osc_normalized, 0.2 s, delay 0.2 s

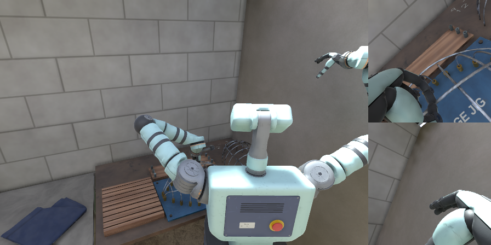R 377 -351 688, 62 35 -70, 78 -28 55, 81, tips 13 -10 103, 18 89 104, 3 90 105. L 406 172 138, -14 -19 -97, -91 -36 20, 0, tips 15 -33 90, 19 -43 92, 6 -38 53. Base. Camera -548 240 827, 92 1 -40, 1 -100 0

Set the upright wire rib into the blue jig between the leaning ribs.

[0.002, -0.003, -0.001, 0.000, 0.000, 0.000, -1.00, 0.000, 0.000, 0.000, 0.000, 0.000, 0.000, 0.000, 0.000, 0.000, 0.001, -0.001, 0.008, 0.000, 0.000, 0.000, 0.94, 0.004, 0.026, 0.001, -0.003, -0.026, -0.001, 0.000, 0.000, 0.000, 0.000, 0.000, 0.000]
